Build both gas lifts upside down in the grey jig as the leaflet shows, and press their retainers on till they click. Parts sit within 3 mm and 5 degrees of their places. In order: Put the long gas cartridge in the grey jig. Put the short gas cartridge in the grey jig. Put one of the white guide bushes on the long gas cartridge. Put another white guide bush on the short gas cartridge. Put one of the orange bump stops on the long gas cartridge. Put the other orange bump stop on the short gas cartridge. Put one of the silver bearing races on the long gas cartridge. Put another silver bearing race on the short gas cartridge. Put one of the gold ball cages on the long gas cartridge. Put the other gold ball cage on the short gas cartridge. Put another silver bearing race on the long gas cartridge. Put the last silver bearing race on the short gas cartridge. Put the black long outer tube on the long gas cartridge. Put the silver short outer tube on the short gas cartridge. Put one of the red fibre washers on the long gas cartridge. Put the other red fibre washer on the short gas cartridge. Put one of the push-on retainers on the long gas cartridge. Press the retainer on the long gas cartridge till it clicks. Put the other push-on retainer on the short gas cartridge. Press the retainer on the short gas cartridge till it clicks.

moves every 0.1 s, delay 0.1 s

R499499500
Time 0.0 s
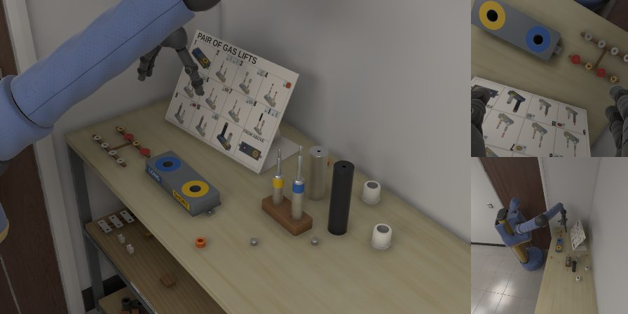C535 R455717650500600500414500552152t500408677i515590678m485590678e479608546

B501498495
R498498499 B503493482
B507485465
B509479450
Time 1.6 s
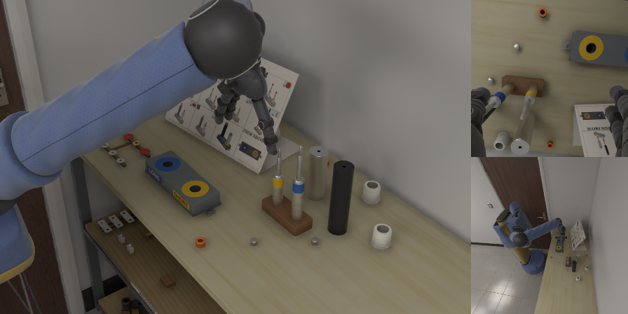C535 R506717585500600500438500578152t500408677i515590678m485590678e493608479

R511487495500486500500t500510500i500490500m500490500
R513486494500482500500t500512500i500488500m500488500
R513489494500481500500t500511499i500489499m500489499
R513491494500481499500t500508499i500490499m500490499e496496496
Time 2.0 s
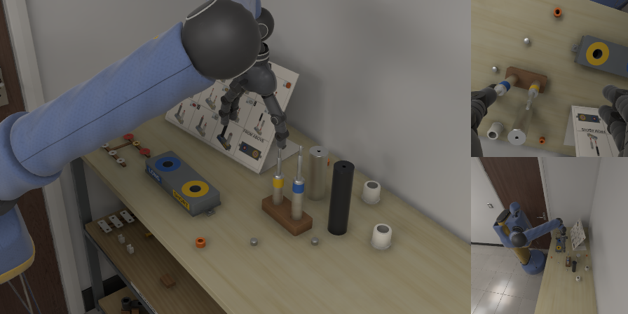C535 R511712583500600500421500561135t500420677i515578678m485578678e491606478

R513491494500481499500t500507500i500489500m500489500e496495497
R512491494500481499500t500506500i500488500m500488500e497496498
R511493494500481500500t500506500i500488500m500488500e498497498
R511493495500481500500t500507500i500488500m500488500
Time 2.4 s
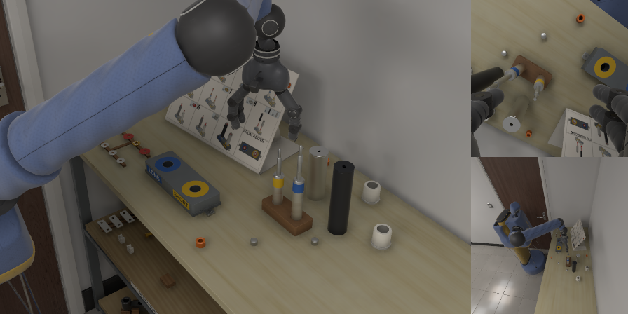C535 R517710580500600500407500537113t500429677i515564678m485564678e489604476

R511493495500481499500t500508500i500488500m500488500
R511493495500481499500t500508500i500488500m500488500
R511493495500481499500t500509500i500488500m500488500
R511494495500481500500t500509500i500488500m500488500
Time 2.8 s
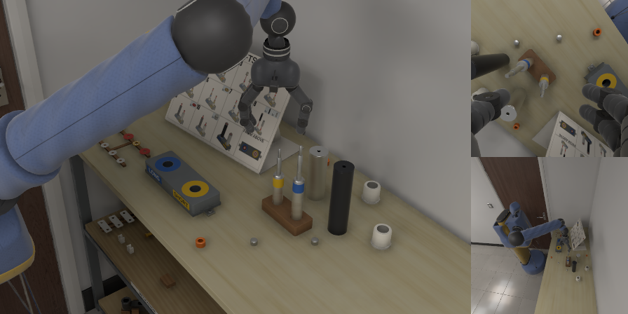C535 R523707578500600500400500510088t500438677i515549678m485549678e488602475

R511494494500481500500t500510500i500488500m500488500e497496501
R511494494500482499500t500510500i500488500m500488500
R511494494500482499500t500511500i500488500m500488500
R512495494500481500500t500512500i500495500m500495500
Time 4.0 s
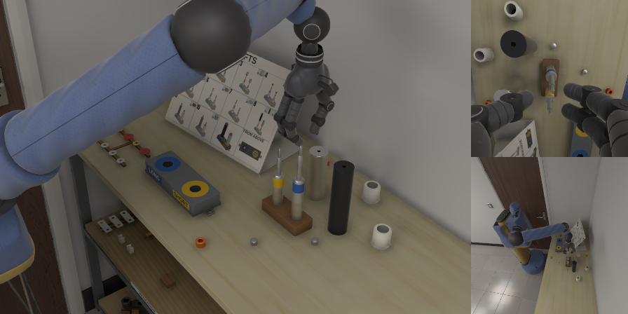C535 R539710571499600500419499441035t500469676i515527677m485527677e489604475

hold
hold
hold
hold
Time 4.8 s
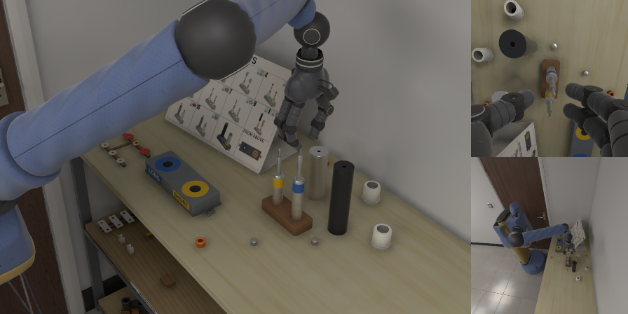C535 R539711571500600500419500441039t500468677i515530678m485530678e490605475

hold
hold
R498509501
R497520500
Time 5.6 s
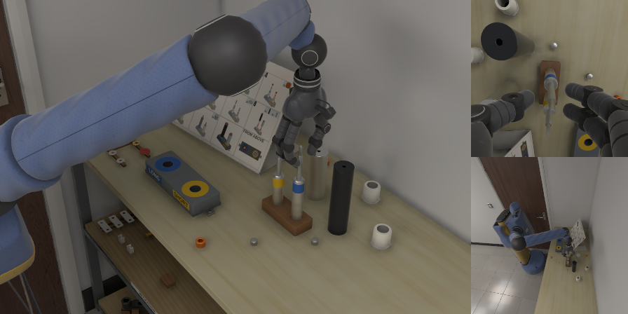C535 R538727571500600500419500441039t500468677i515530678m485530678e496615474

R498535500
R497528501e512524498
R498518500e511523496
R499511500e509520496
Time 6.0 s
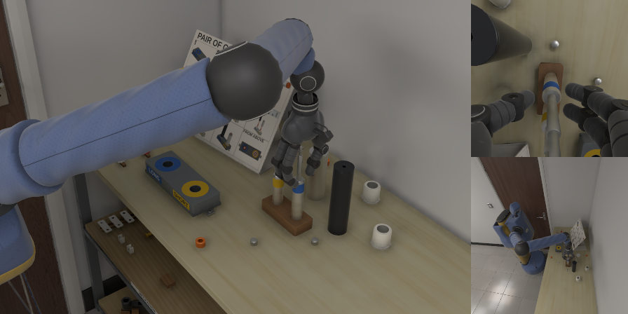C535 R538740571500600500419500441039t500468677i515530678m485530678e501624473

R499504500
hold
hold
Rt500505500i500496500m500496500
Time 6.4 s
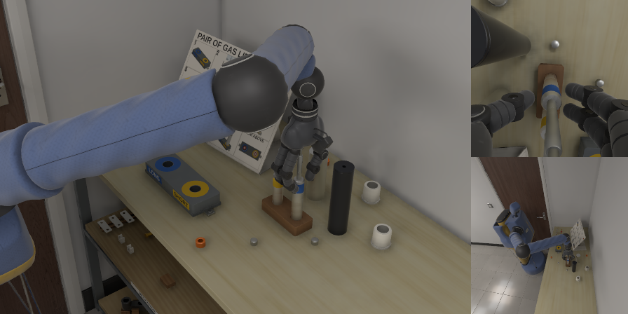C535 R538742571500600500419500441039t500468677i515530678m485530678e502626473

Rt500506500i500495500m500495500
Rt500506500i500495500m500495500
Rt500506500i500495500m500495500
Rt500506500i500495500m500495500
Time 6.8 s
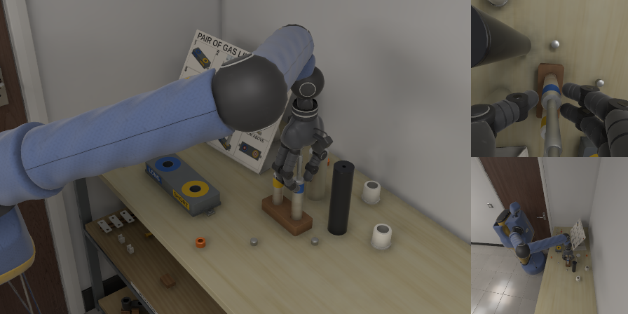C535 R538742571500600500419500441027t500475677i515525678m485525678e502626473

Rt500506500i500495500m500495500
Rt500506500i500495500m500495500
Rt500500499i500495500m500500499
Rt500504498i500498499m500498499
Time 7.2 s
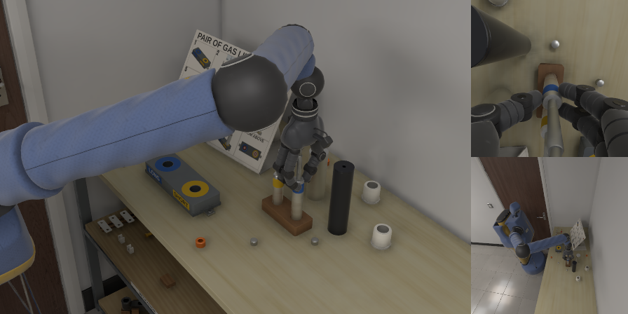C535 R538741571500600500419500441019t500479678i515520678m485522678e502626473

Rt500510496i500495498m500493498
Rt500515495i500492497m500490497
Rt500512496i500493498m500491498
hold
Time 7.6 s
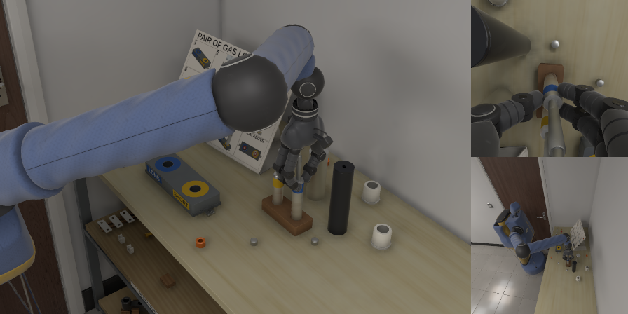C535 R538742571500600500419500441017t500481676i515519678m485522678e502626473

Ri500493497m500491497
Rm500490497
hold
Rt500511496
Ri500492498
Rt500512496
Rt500512495i500492497m500489496
hold
R498498500
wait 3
R499487501
R498476501t500513495i500491497m500488496
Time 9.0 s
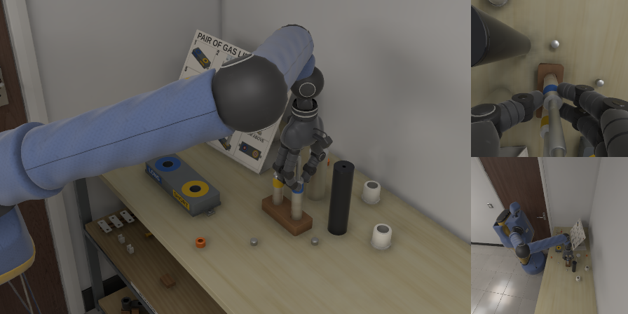C535 R538741571500600500419500441016t500481676i515519678m485521678e502626472

R497472501t500514495
R494473500
R487473503
R476472505
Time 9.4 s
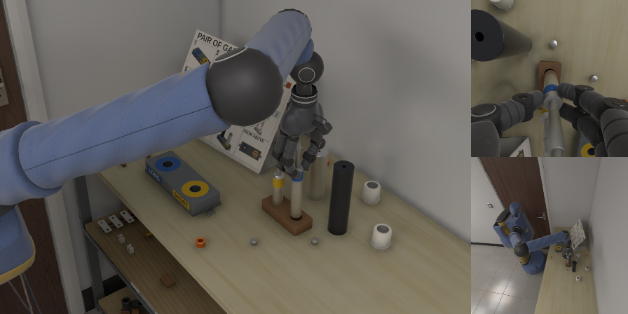C535 R536730572500600500419500441016t500481677i515519678m485521678e500622471

R461474509e493487500
R450478512e493487501
R444484514e495489503
R443489514e497492505
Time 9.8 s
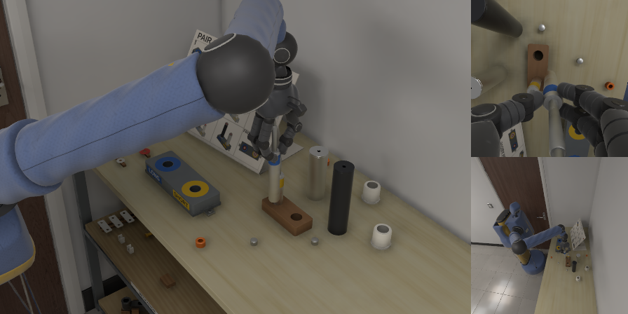C535 R517722576501600500419501441016t500481677i515519678m485521678e496616471

R443492515e498493509
R443494517e498493513
R444495522e499492521
R447496527e499491528
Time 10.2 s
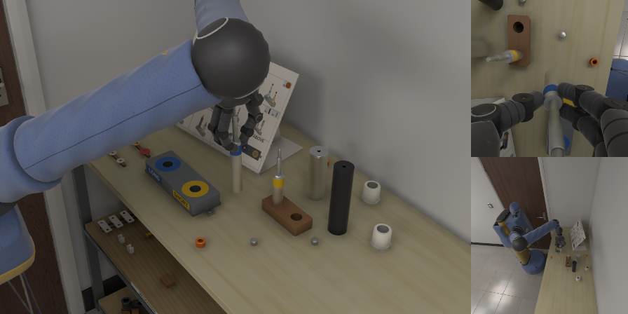C535 R494720583501600500419501441016t500481677i515519678m485521678e495611477

R450497534e500491536
R454498539e499492541
R458498542e498493545
R460499544e497495548
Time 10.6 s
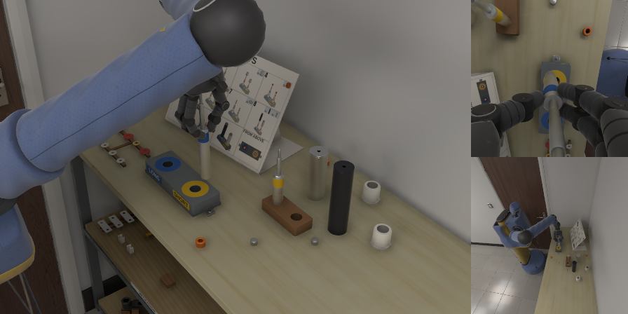C535 R476720599501600500419501441016t500481677i515519678m485521678e493606495

R462499545e496496550
R462500546e494497551
R462502543e493499548
R463503537e493501543
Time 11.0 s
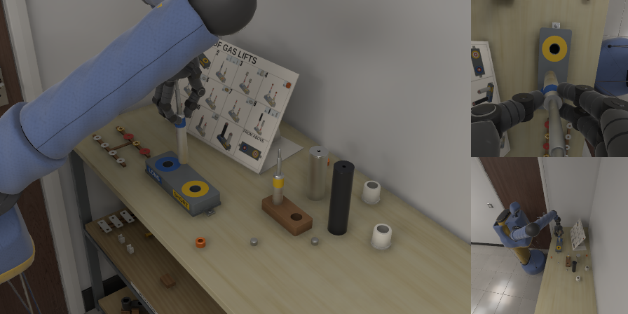C535 R460720617501600499419500441016t500481677i515519678m485521678e490604517

R471506527501500501500e497504532
R480509517e500506521
R490512507
R495513502
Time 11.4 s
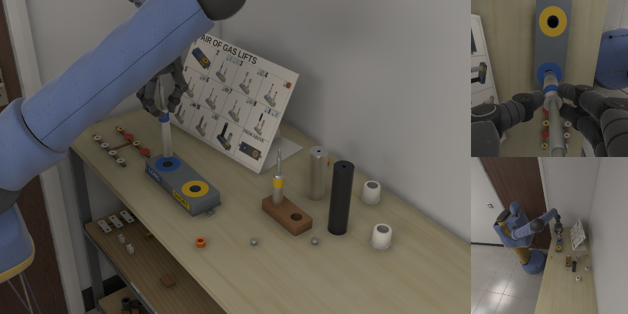C535 R452725625500600500419500441016t500482677i515519678m485521678e489605528

R498508500
hold
hold
hold
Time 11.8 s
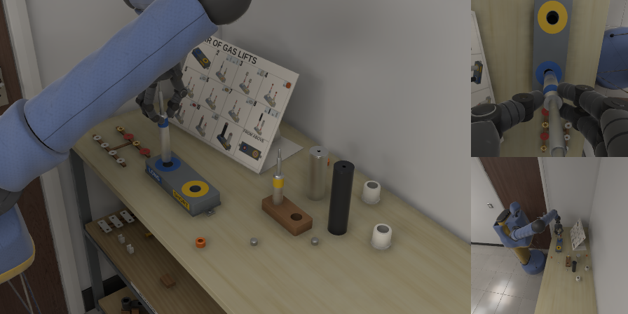C535 R452728625500600500419500441016t500482677i515519678m485521678e490607529

R501500502500500501500
R503503503500500502500
R503505503500500502500
R502505501
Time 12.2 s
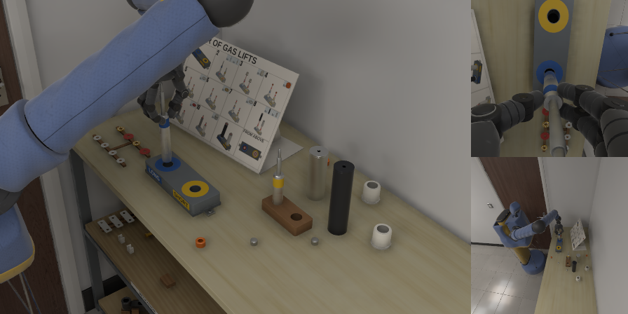C535 R453729626498600500419498441016t500482677i515519678m485521678e491609529

R500506500
R498506500500500500500
R498509500
R499511500
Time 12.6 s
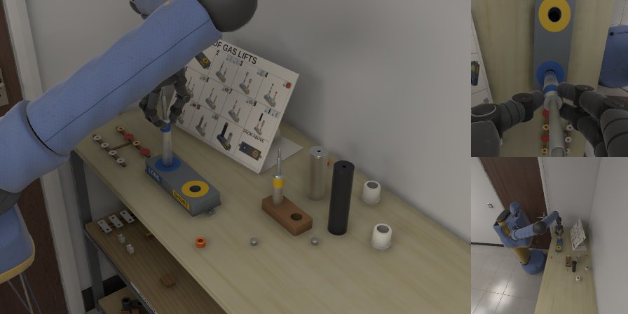C535 R453733626497600500419498441016t500482677i515519678m485521678e492611530

R499513500e504508505
R498513500e503508505
R498511500e504508503
R498509500e504508503
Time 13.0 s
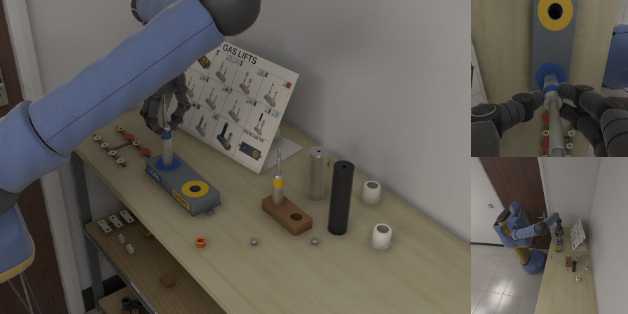C535 R453739626497600500419498441016t500482677i515519677m485521678e494614532

Rm500487496e503505501
R499504500
hold
hold
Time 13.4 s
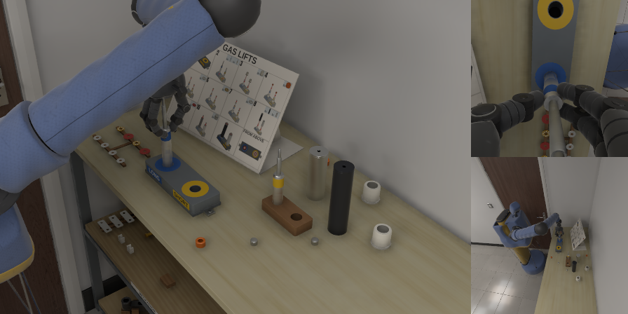C535 R453739626497600500419498441016t500482676i515519677m485521678e494614532

R499501500t500515493i500489496m500485494
R499500499t500513495i500491497m500488496
Rt500504499i500497499m500496499
Rt500499500i500501500m500501500
R498500500t500498500i500502500m500502500
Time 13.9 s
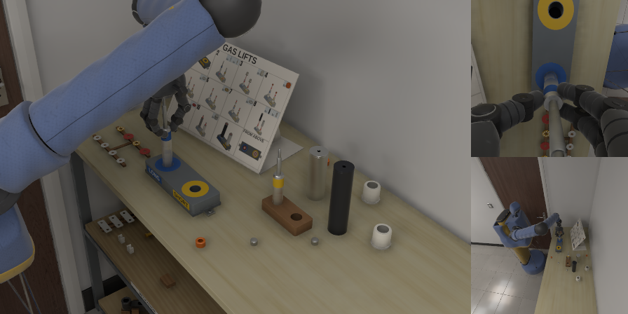C535 R453739626497600500419498441018t500481677i515520677m485522678e494614532

Rt500497500i500503500m500503500
Rt500496500i500504500m500504500
Rt500489500i500510500m500509500
Rt500491500i500511500m500507500
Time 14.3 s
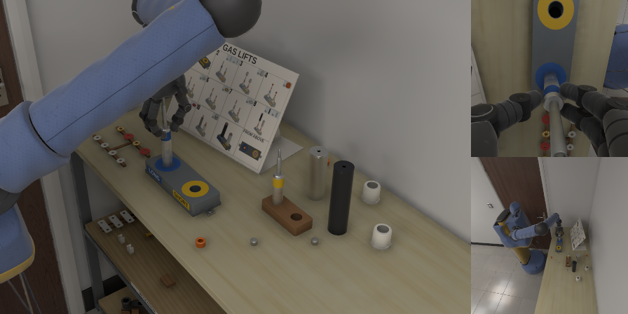C535 R453740626497600500419498441029t500475677i515525678m485528678e494615532

Ri500506501m500502500
Ri500501501
R499497500
R499487500
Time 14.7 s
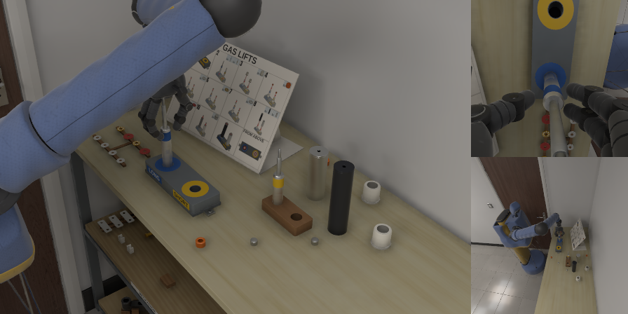C535 R453739626497600500419498441039t500469677i515531678m485530678e494614532

R499473500
R498458500e489479488
R498450500e485474487
R499451501e486476488
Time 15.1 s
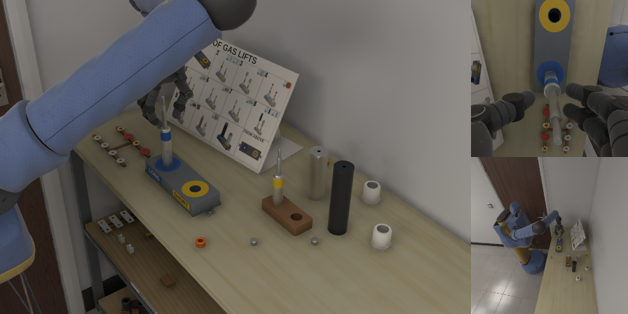C535 R453724626498600500419498441038t500469677i515530678m485530678e490606527

R500458501t500499500m500501500e488481490
R502468499
R507476496499500500500
R519482489
